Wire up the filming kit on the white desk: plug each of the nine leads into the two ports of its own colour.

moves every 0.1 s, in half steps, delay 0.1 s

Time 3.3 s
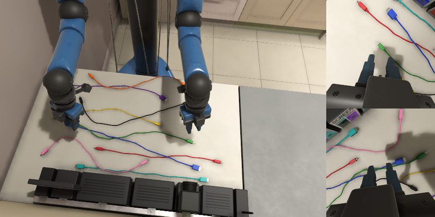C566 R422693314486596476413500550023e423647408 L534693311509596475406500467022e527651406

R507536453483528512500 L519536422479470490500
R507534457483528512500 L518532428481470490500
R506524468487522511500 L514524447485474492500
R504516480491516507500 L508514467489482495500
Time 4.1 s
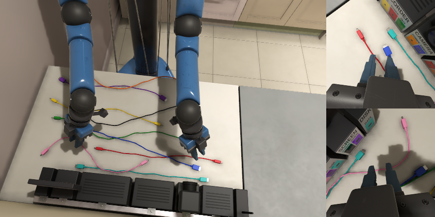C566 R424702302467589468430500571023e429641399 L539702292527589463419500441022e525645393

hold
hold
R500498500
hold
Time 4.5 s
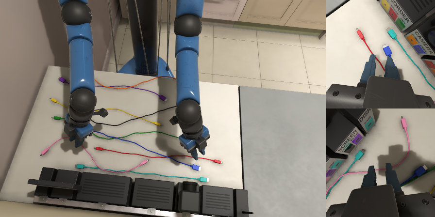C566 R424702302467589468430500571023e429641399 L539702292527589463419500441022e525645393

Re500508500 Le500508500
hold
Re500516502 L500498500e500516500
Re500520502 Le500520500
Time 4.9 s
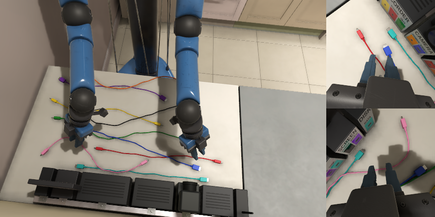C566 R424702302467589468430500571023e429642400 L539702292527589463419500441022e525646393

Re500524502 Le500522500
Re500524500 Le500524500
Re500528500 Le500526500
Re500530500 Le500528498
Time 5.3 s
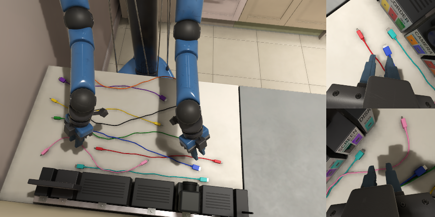C566 R424702302467589468430500571023e429647400 L539702291527589463419500441022e525651393

Re500530498 L500496500e500530498
Re500532498 Le500532496
Re500534498 L500498500e500534496
R500498500e500536496 Le501536494
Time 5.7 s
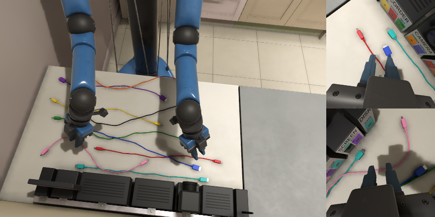C566 R424702302467589468430500571023e429654400 L539702292527589463419500441022e525658393

Re501536494 Le501536494
Re501536494 Le501534492
Re501534494 Le501534492
Re501534492 Le501534492
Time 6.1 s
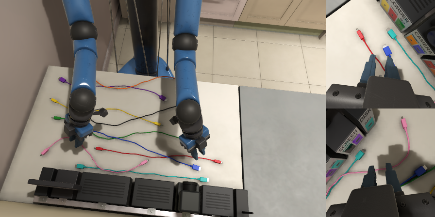C566 R424702302467589468430500571023e429663399 L539702292527589463419500441022e525666391

Re501534492 Le499534490
Re501534490 Le499534488
Re501534490 Le499532488
Re501532490 Le499532488
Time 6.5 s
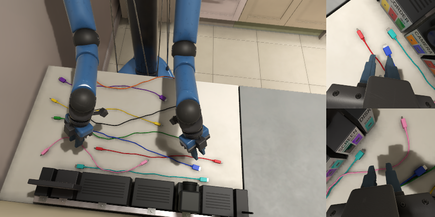C566 R424702302467589468430500571023e429670397 L539701292527589463419500441022e525673389

Re501532490 Le499532488
Re501532488 Le500530486
Re501530488 Le500530486
Re501530488 Le500530486
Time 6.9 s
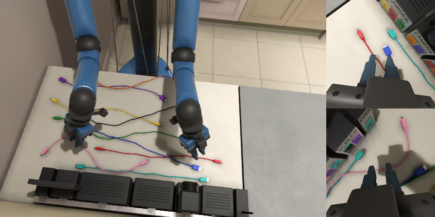C566 R424702302467589467430500571023e429678395 L539701292527589463419500441022e525681387

Re502530486 Le500530486
Re502530486 Le500530484
Re502528486 Le500528484
Re502528486 Le500526484
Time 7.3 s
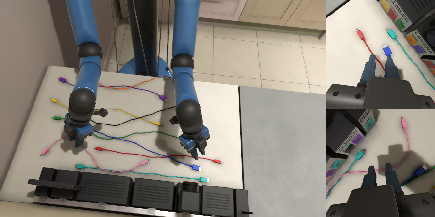C566 R424702302467589468430500571023e430684392 L539702292527589463419500441022e525687383

Re502526486 L500500500e500526484
Re502524486 Le500524486
Re501520488 Le499518488
Re501514490 Le501514490
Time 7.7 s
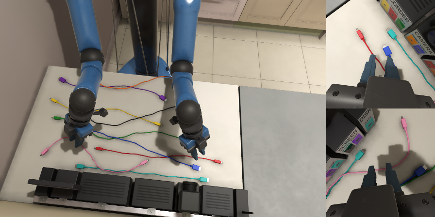C566 R424702302467589468430500571023e431690389 L539702291527589463419500441022e525693380

Re501512492 Le501512492
R498502502e501512494 Le501512492
Re500510496
L500502502
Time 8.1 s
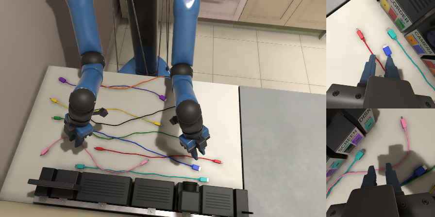C566 R424702302467589468430500571023e431693387 L539702292527589463419500441022e525696378

Re500504498 Le500506498
hold
hold
hold
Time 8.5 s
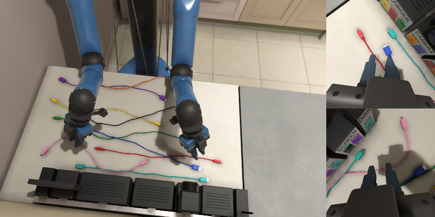C566 R424702302467589468430500571023e431694387 L539702292527589463419500441022e525697377

hold
R502500496500508498500 L502500496502492504500
R503500492500514496500 L503500492505486507500
R504500486501522494500 L506500485507478511500
R502502480501528492500 L508500479509472513500
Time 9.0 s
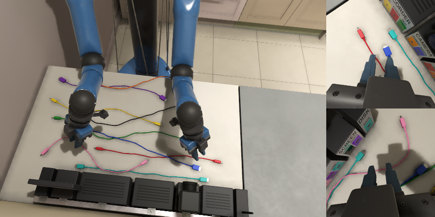C566 R424702301466589470434501575023e431693385 L540702291527590466423499437022e525695375

R503500474499530492500 L509498475508470515500
R505500474499530492500 L507500475506470517500
R505500474499530490500 L507502475506470517500
R505502474497530492500 L509504473504472517500
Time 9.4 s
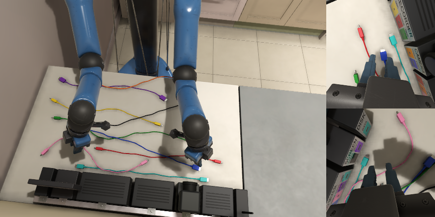C566 R425702296466591477453504588023e432686379 L541702285522595478440496420022e527687367

R505508474497530492500 L509510473502472516500
R507514477497530492500 L509516475502470516500
R505518476495530491500 L509520475502470516500
R505518474495530491500 L507520475500472518500
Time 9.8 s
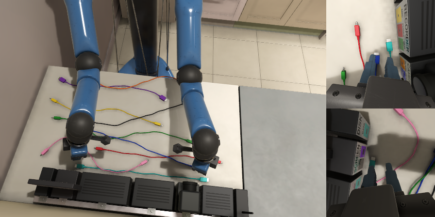C566 R426704290467593484476508597023e432678374 L543704279514598485460492409022e531678361

R505516474495530493500 L507520475498472518500
R504516478495528493500 L509520477498472516500
R504512484497522494500 L506514483498478514500
R501506490496516496500 L503508490499486510500
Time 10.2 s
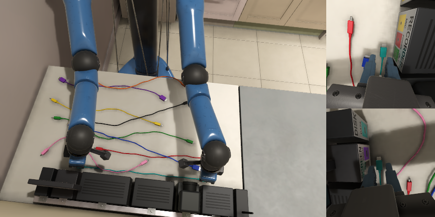C566 R427709285469594488499512599023e432670369 L545709274504599488483489402022e535671358

L500502496498492504500
hold
R500500500500500500500 L500500500500500500500
hold
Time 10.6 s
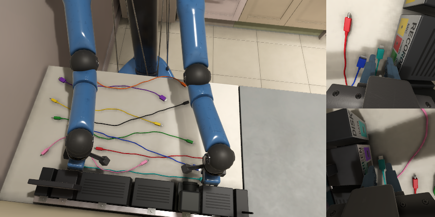C566 R427709283470595489506514599023e432668368 L545710272501599487491487401022e536670357

hold
R502512498500504500500 L498510500
R502526498500508500500 L496524500
R502528498500506500500 L498530498
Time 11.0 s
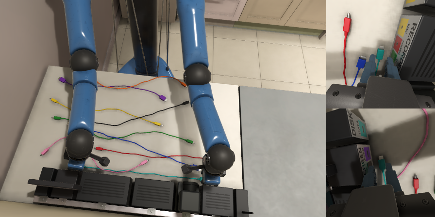C566 R427711283470595489508514599023e432667368 L545712272501599487491487401022e536670357

R500526498 L500528500
R500524500 L500524500
R500520502 L500520502
R500510502500498500500 L500508504498504498500
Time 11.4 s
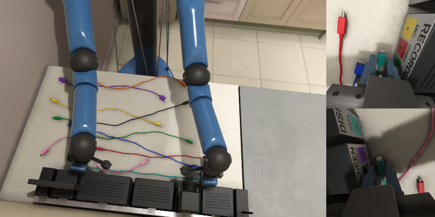C566 R427717283470595490511513599023e433666367 L545718272501599487490488401022e536671358

R502502504502496502500 L501500506498508496500
R501500506504490504500 L499498510501514490500
R501498506506484505500 L499498512500522482500
R501500506507482507500 L499498512501524476500
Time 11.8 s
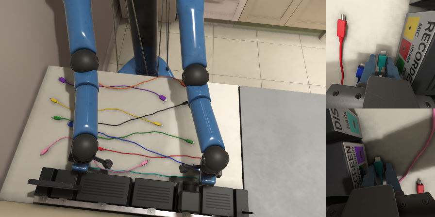C566 R428718284468594490506512599023e433667368 L545719273504599487484488402023e535674359

R501500506509480509500 L497498510501522474500
R503500506509480511500 L497498506499520472500
R504500504507480511500 L500498504499520470500
R502500504507482511500 L500498504499520470500
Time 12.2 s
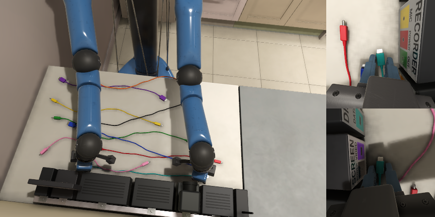C566 R428718285464593491491506599023e435668368 L545719275521597485465493407023e529679362

R500500504507486509500 L498498504499518472500
R500500502506492505500 L500498502498510482500
L500500500499504494500
hold
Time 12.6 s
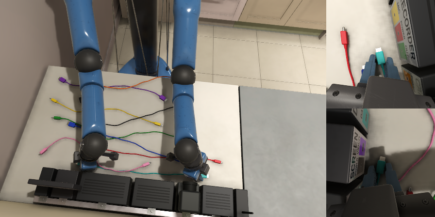C566 R428719285459591492480500598023e436667369 L544718276537591480453500412022e525684365

hold
hold
R500498500
hold
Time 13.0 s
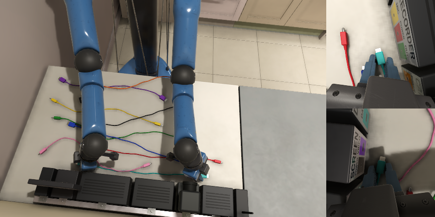C566 R428719285459591492480500598023e436667368 L545718275537591480452500412022e525684365

R500496502
hold
hold
hold
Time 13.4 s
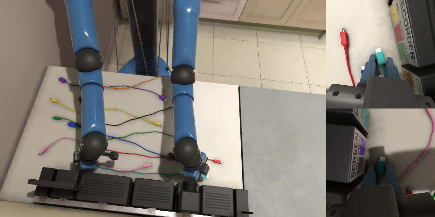C566 R428718285459591492480500598023e436668369 L545718275537591480452500412022e525684365

hold
R500500500
hold
R498500500500502500500 L504498500500492500500
R496500502500510500500 L508498499500480500500
